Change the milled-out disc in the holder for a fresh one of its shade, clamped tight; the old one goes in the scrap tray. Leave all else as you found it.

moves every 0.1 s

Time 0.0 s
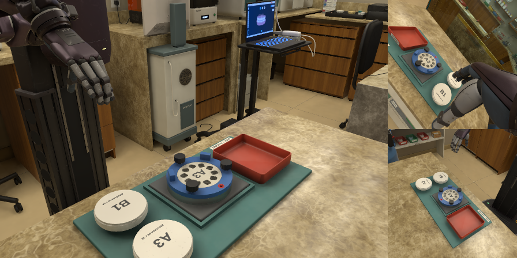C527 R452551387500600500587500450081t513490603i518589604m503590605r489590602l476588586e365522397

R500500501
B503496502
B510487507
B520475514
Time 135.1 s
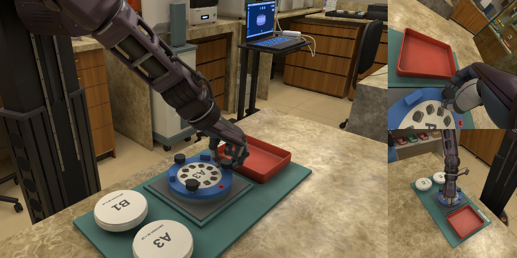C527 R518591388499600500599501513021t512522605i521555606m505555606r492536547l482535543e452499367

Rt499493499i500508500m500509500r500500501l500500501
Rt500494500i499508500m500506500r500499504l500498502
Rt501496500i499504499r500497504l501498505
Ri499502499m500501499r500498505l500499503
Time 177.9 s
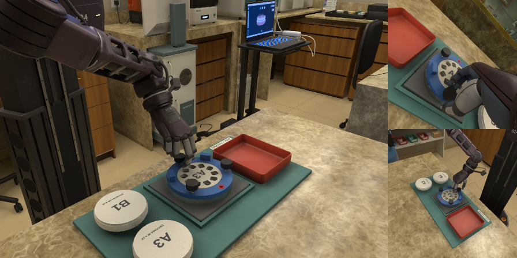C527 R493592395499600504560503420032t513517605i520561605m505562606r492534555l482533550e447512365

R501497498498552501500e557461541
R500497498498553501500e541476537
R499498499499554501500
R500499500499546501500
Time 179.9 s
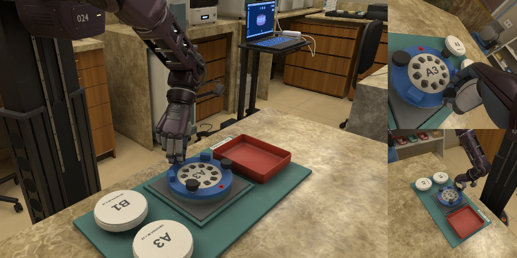C527 R493592394501600501474502403015t514524604i519552604m504552604r492534552l483534547e467501382

R500499500500455500500t504539478i498482493m500480490r500500498l500500498
R500499500500447501500t502534484i498486495m500484493r500500498l500500498e486492483
R499499500500447501500t500526489i496492497m501488494r500500498e468510462
R499500499500447500500t499518494i497494498m502491496r499500498l500500498e457519456
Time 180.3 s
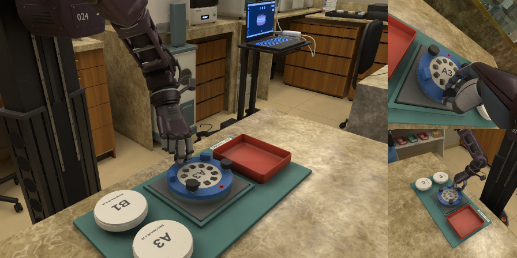C527 R493591395498600502547502412016t515524604i521552604m503553605r492534550l482534545e462498376

R499500499500446499500t497512497i498497499m503494498r499500498
R499499500500446499500t496510497i499498499m501495498r500501498l500501499
R499500501500446500500i499497499l500501499
R499500500500446500500t496514496i499495499m500494498r500501499
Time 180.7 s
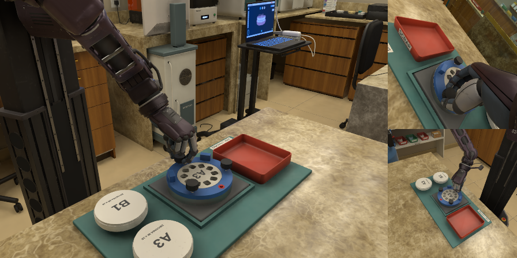C527 R493591395498600501595502470018t514523604i520553605m505554605r492535548l482535543e447498364

R499500499500446500500t498521493i499491498m500490496r500501500
R499500499500446500500t501531487i498486495m499484493e462512481
R499500499500454500500t501532486i498485494m499483492e469516485
R500500499501473498500t500529487m499484492
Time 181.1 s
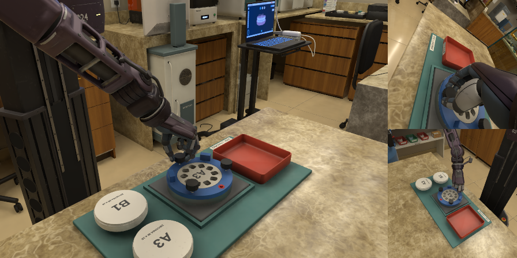C527 R493591394498600500593502537016t514525604i521554605m505554605r492536548l482535543e434500358

Rt499526489i497486495m500485493r499501499
Rt499523491i497489496m500487494
Rt498520493i498491497m500489496
Rt498516495i499493498m499491497
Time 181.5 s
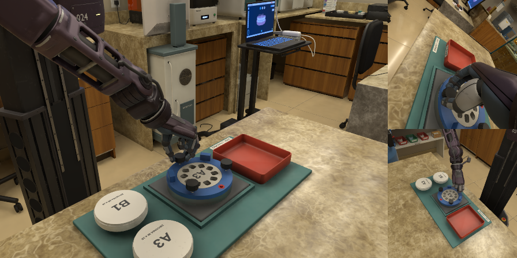C527 R493591394499600500592501540017t514524604i520554605m506554606r491536547l482535543e433500357

Rt499507498i499497499m499496499
Rt500499500i499500500m500500499
Rt500497500i500502500m501502500
Rt500496500i500504500m501504500
Rt499493500i500508500m500508500r500500502l500500502
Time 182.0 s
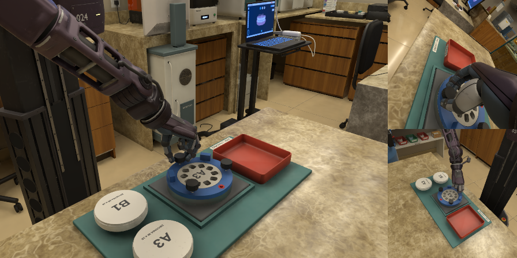C527 R493591394499600500592501539023t514521604i520557605m506557606r491536547l482535543e433500357

R500499501t499495500i499508500m499506500r500498505l500499503
Ri500503500r501497504l500498505
R500499502499501500500r500498504
R500500503499517500500t499500500i500498500m500499499r500501503l500500503
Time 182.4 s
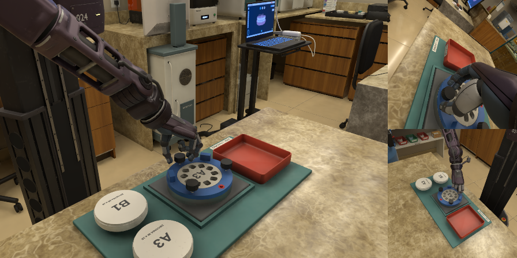C527 R493591394499600500592501539034t513517604i520563605m505562606r492534552l482533547e433500357

R500500502500538500500r500501503l501500501
R499499499500550500500r500500502l501500501
R499499499500553500500l501500501
R500500501500553499500l500500501e519522511
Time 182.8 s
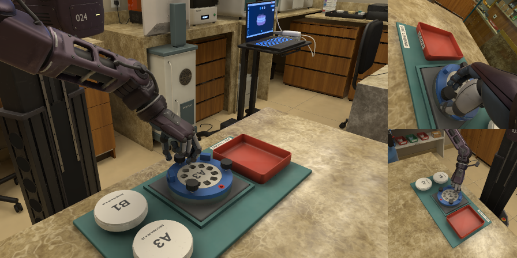C527 R493591394498600501597502477032t512517605i520562605m505561605r492534555l482533549e429514357

R501500502500554499500r500500501l500500501e531515515
R501500503499547500500e542499518
R500500503499538501500e552475522
R500499501499534501500e554461526
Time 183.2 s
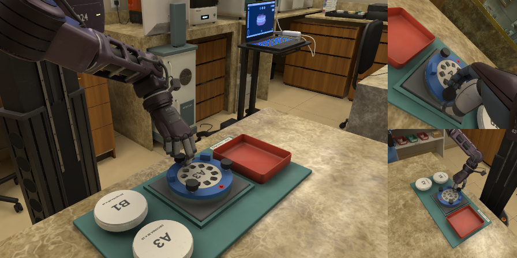C527 R493592395499600502562502421032t512517605i520562605m505561605r492534555l482533550e445514364

R501498499499538500500e553461534
R500499499499545500500e546471537
R500498499499551501500e536481534
R500499500500554501500e527489529
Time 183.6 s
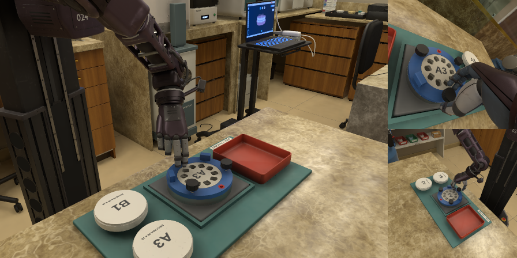C527 R493592394500600502504502400032t512517605i520562605m505561605r492534555l482533550e463502377

R500499501500543500500e518494520
R501498501499522500500
hold
hold
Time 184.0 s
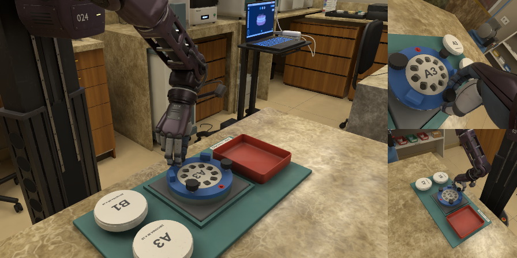C527 R493591394501600501465501406032t512517605i520562605m505561605r492534555l482533550e467501382

hold
R499500502t500505500i500495500m500496500
R499500503500496500500
R499499502500478500500t500505500i500495500m500496500e504486506
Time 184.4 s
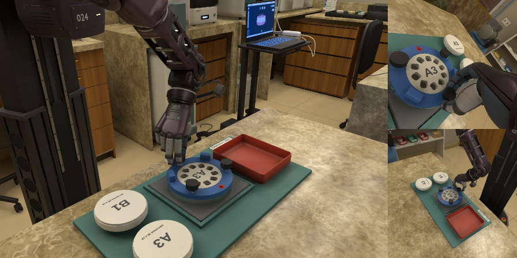C527 R493592394501600501471501404025t513521605i520557605m505558605r492534555l482533550e467501383

R500499501500459500500t500505500i500495500m500496500
R499499501500449500500t500499500i500496500m500496500e489491487
R499499501500447501500t500501500i500499500m500501500e474506469
R499499501500447500500t501521493i499491497m500492497r500500499l500500499e461515458
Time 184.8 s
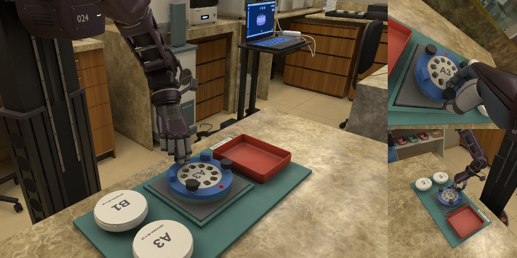C527 R493591394498600501542502409021t513521605i520555605m505556605r492534555l482533550e463497378

R499500501501447499500t505539480i497481492m499483491r500500497l500500498
R500500501500447499500t507546470i496475488m499477488l501500498
R500499501500446500500t506543472i496477489m499480489l501501498
R500499500500447500500t505542474i496476489m500480490r500500498l501501498
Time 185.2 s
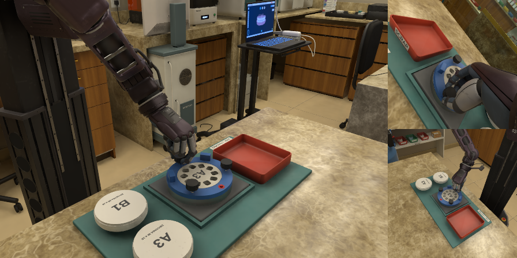C527 R492592395498600501594503465015t514526604i523552605m504554604r492534553l482533547e449497366

R500499500500447500500t504538478i495478490m500482491r500500498
R500499500500447500500t503533483i494484493m500485493r500500498l500500498e454515476
R500500500500450500500t501526488i495488495m501488495r500500498l500500498e465516483
R501499499501468498500t500519493i495492497m503491497r500500498
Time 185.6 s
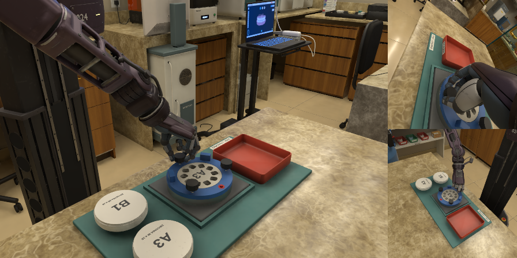C527 R492591395498600499593502535015t514526604i522553605m503555604r492534550l482534545e435500358

R502499499t499515495i497492497m503492497r500500498l500500498
R502499500500498500500t499513496i497492498m502493498r500501498
Rt499513496i498493498l500501499
Rt499517494i498491497m500490496r500501499l500501499
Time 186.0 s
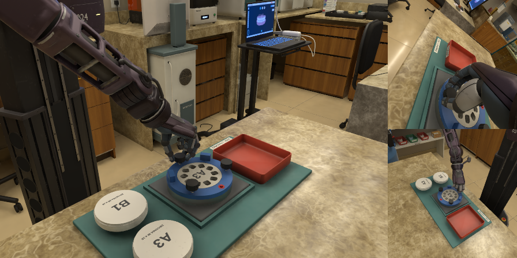C527 R492591395499600500591501541017t514525604i521553605m505555605r492535548l482535543e434499358

Rt500509498i499496499m500495498
Rt500501500i500500499m500499500r500499501l500499500
Rt500498500i500502500m500502500r500499501
Rt500496500i500504500m500504500
Rt499493499i499507500m500507499r500500502l500500501
Rt499493500i499507500m500505500r500499502l501499503
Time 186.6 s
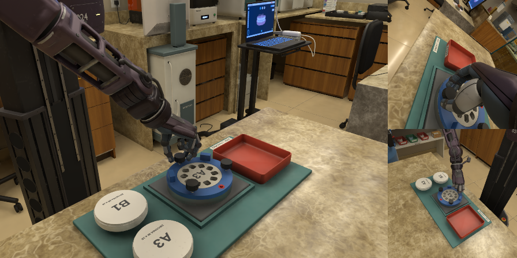C527 R493591394499600500592501540026t514520604i521558605m505560605r492534549l482534544e434499358

Rt499496500i499505500m500502500r500500505
Ri499501500l501499504
R500500502500511500500r500500503l500500503
R500500502500531500500r500500502
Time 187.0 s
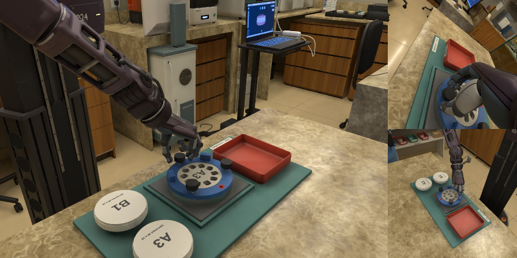C527 R493591395498600500594502535033t513516604i520562605m505562605r492534554l482532548e433501357

R499500500500546500500t500501500l500500501
R499499499500552500500l500500501
R500499500499553500500l500500501e512526508
R501499501499554500500e527519514
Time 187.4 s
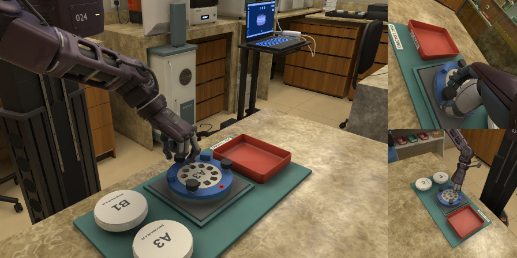C527 R493591394498600501594502466032t513517604i520562605m505562605r492534555l482533549e431514358

R501500503499550499500r500500501e533511516
R500501503500541500500e545487520
R500500502500535500500e554464525
R500498499499535500500e553461531
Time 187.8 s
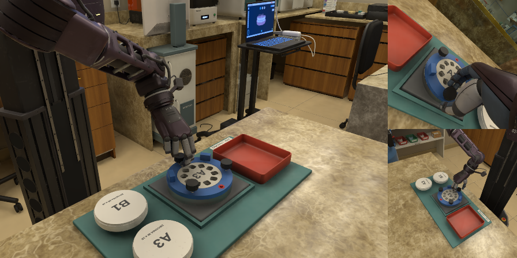C527 R493592395500600503556503417032t513517604i520562605m505562605r492534556l482533550e448511366

R500498499499542501500e548468536
R500499499499550501500e541478537
R500499500499553501500e531487532
R500498501499549501500e521493524
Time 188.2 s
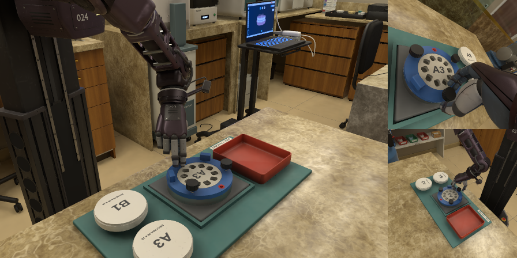C527 R493592394500600502492502400032t513517604i520562605m505562605r492534556l482533550e465501379

R500498501500530500500
R500499501500511500500
hold
hold
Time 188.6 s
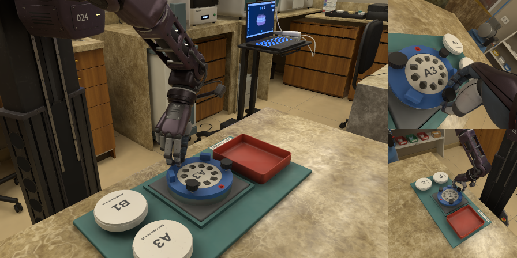C527 R493591394501600502465502406032t513517604i520562605m505562605r492534556l482533550e467501382

hold
R501499501t499504500i500491500m500496500e503496503
R501499501500496500500
R500499501500478500500t500504500i500496500m500496500e504486506
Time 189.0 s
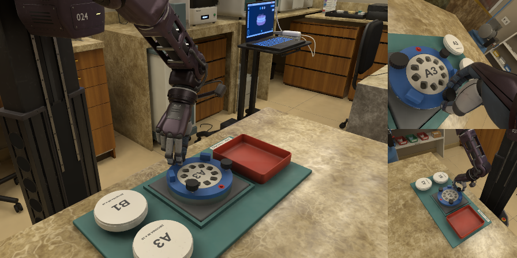C527 R493591394501600502467502406025t512520604i520555605m505559605r492534556l482533550e468500383

R499500500500459500500t500504500i500497500m500496500
R499499501500449500500t500504500i500501500m500496500e487492484
R499499501500446500500t499500500m500498500e473507468
R499499501500447500500t501520494i499491497m500492497r500500499l500500499e462516459
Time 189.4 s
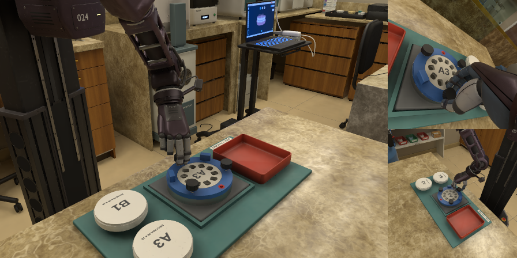C527 R493591394499600502534502406021t513522605i520555605m505555605r492534556l482533550e463497377

R499500501500447499500t504538481i497480492m500483491r500500497l501500498
R500499501500447499500t507547468i496474488m499477487
R500499500500446499500t506545470i497476488m499480488l501500498
R501499500500447500500t505544472i497475489m498479489r500500498l500500498
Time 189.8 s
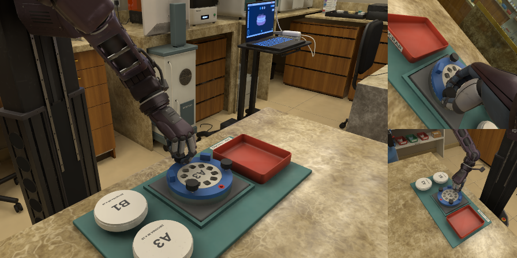C527 R493592395498600501590502455016t514525604i521553605m505553604r492534553l483533548e449497366

R501499500500446500500t504540476i496477490m499481490r500500498
R500499500500446500500t502536481i497480492m500484492r500500498l500500498e454515476
R500499500500450500500t501531486i498483494m499487495r500500498e463518482
R500499500501468498500t499523491i498487496m499490496r500500498l500501498
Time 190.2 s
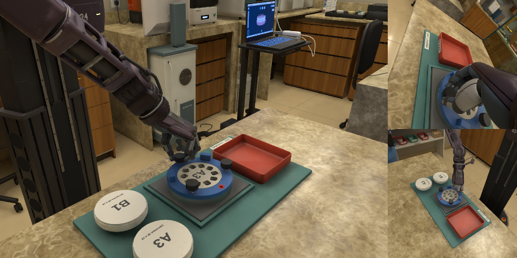C527 R493591394497600499595503530016t515525604i521553605m504553604r492534551l482533545e435500358

R501499500500488498500t498516495i498490497m501493498r499500498
Rt497512496i498493497m501495498r499500498
Rt497509498i499494498m500497499r500501498l500501499
Rt497508498
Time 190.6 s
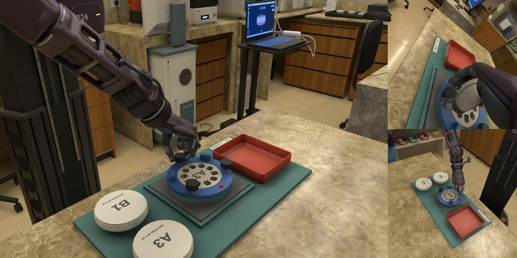C527 R493591395499600499592502540018t514523604i521554605m505554605r492534548l482534544e434500357

Rt499505499i499497500m500498500
Rt500501500i500499500m500499500r500499501l500499501
Rt500498500i500502500m500502500
Rt500496500i500504500m500504500
Rt500493500i500507500m500508500r500500502l500500501
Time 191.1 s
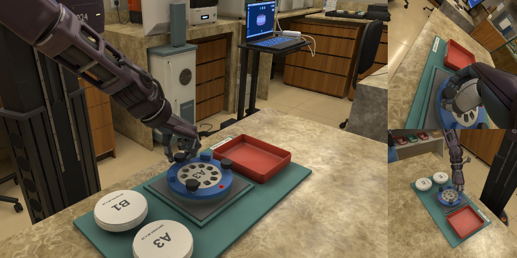C527 R493591394499600499592502540024t514520605i521557606m505557605r492533549l482533544e434500357

Rt499495500i499507500m500506500r500500502l501499502
Ri499504500r500501504l501499504
Rt499500500r500500503
R500500502500511500500i500499500
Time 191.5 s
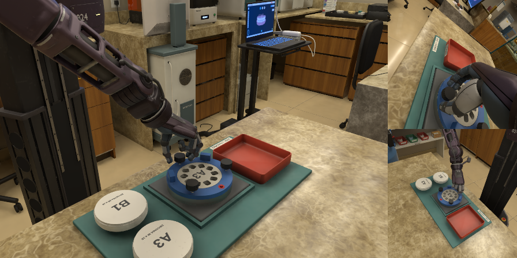C527 R493591394498600499592502538033t513516605i520562606m505562605r492534553l482532548e434500357

R500500502501532500500r500500502l500500502
R499499500500547500500
R499498499499553500500
R500499501499554499500r500500501
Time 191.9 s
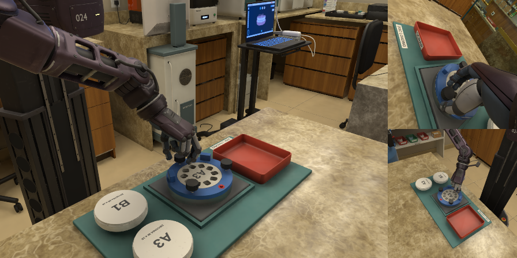C527 R493591394498600501596502473032t513517605i520561606m505562605r492534555l482532550e429513357

R501500502500555499500e527519514
R501501503500551500500e543501519
R501501503500548500500e562471527
R501500502499547500500e569455537
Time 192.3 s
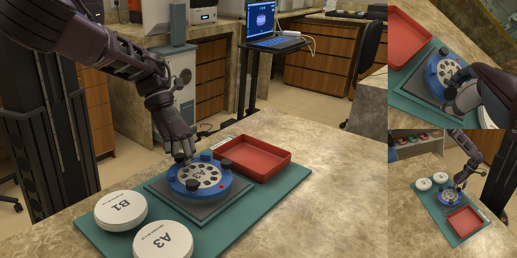C527 R493592395499600503554503416032t513517605i520561606m505562605r492534555l482532550e446513364

R501497498498549501500e559458541
R500497498499552501500e544472538
R499498499499554501500e533483534
R499499501499549501500
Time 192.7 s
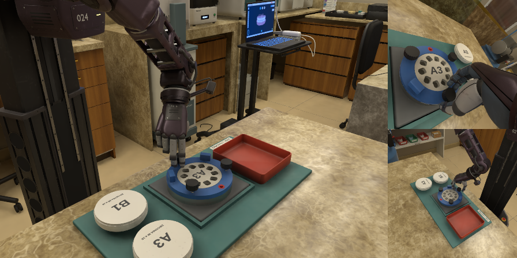C527 R493591394500600502483502402032t513517605i520561606m505562605r492534555l482532550e465501379

R500499501499530500500
hold
R500498501500501500500
hold
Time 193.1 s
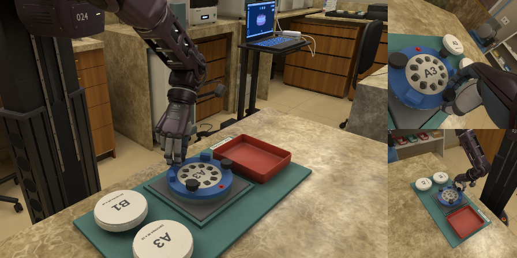C527 R493591394501600502466502406032t513517605i520561606m505562605r492534555l482532550e467501382

Rt499502500i500498500m501499500
Rt499506500i500494500m501495500
R500500501i500494500m500495500
Rt500506500i500494500m500495500
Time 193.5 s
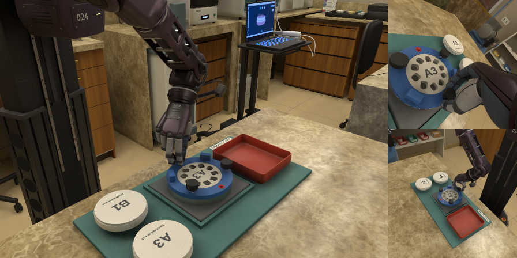C527 R493591394500600502466502406023t512521605i520556606m505558605r492534555l482532550e467501382

Rt500501500i500496500m500495500
Rt501507498i499496499m500497499
Rt502521492i498490496m499492496r500500498l500501499
Rt504531487i498486494m499488494l501500498
Rt503529488r500500497
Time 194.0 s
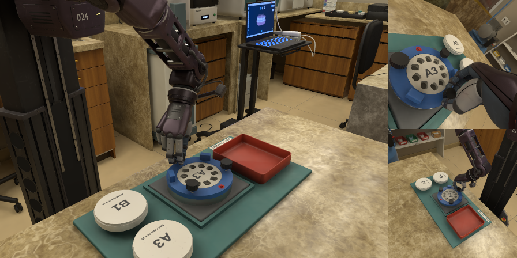C527 R493591394500600502466502406017t513524604i520553605m505554604r492534554l482533549e467501382

R499498501500487500500t504533485i498484494m500486494l501500498
R499498500500466500500t504536481i497483493m500484492r500500498l500500498e503477505
R499498500500451500500r500500498l500500498e499478500
R499498500500447500500t504533483i496487494m499486493r500500498l500500498e482495479
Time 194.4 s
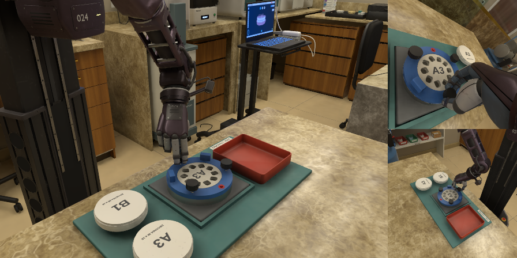C527 R493591395500600502507502400016t513525604i521551604m506554604r492534551l483533546e467496383

R499498500500447500500t503529487i496489496m498488495r499500498e466512462
R499498500500446499500t502525490i497491497m498490496r499500498l500501498e455518456
R499498500500446499500t501521492i498491497m500492497r500501498
R499498499500446499500t500519493i499492497m500493497
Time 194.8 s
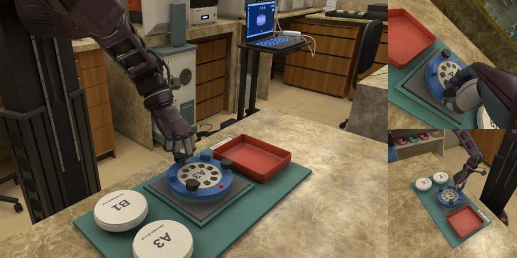C527 R493591395498600502574502433017t515524604i520553605m504554604r492534549l482533544e452500367

R500497499499446500500t498517494m500494497r500501499l500501499
R500497499499446500500t498516495i499492498m500494498
R500497499500446500500t498520493i498491497m500493497r499501499e453514476
R499498499500446500500t499524490i498489496m500491496l500501499e458517479
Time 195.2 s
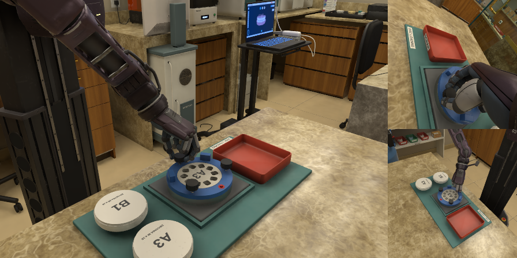C527 R493591395496600500600504503017t514524604i520553605m505555605r492535548l482534543e438499359

R500497498501459498500t499524490m500490496r500501499e474511490
R502497499500480498500t499523490i497486495m500488495r500501499
R503497500500495499500t499526488i497485494m500486494
hold
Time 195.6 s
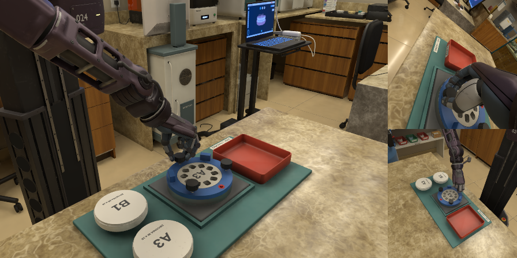C527 R492591395498600499592502540016t514525604i520553605m505555605r492536547l482535542e432501357

Rm500487494
R502497499t499519493i498490497m500491497
Rt499506498i499497499m500497499
Rt500499500i500501500m500501500
Rt500497500i500503500m500503500
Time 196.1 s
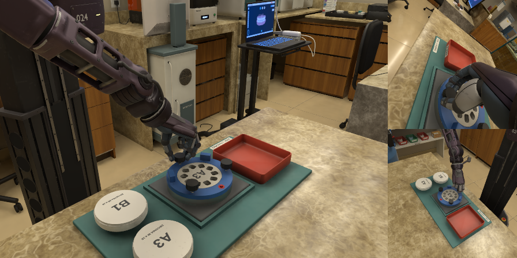C527 R493591394498600500592502540020t515523604i521555605m505556605r492536547l482535542e432501357

Rt499495500i500505500m500505500
Rt498494500i499507500m500506500r500500501l500499501
Rt498494500i499505500m500503500r500498505l500498504
Rt499497500r500499504l501497504
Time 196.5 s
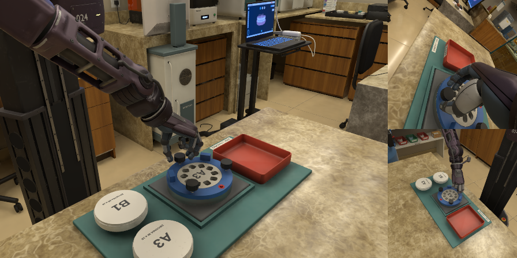C527 R493590394498600500592502539032t513517604i520562605m505561605r492535549l482534545e432501357

R500499502500504500500r500499506l501499505
R499500502500523500500t499501500
R499501501500543500500m500501500r500499504
R499500499499553499500r500500502l500500502
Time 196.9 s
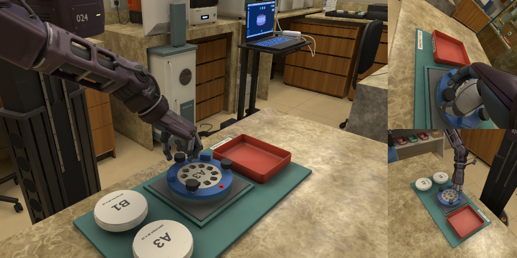C527 R493591394497600500600503500032t513517604i520562605m505561605r492534555l482533549e427510356

R500499500499554499500e510527508
R501499501500553499500
R501500503500552500500e535511516
R500502504500546500500e554482521
